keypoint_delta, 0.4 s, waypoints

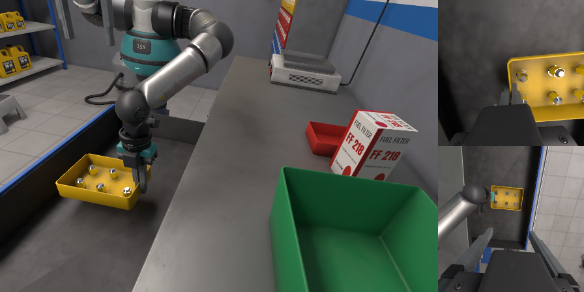R -261 126 551, 0 100 0, -99 0 16, 80. L -147 462 457, 1 100 0, -99 1 16, 3. Camera 533, 7 56 83, 99 -12 0

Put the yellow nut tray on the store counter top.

R500500500 L519407516501499500492500501
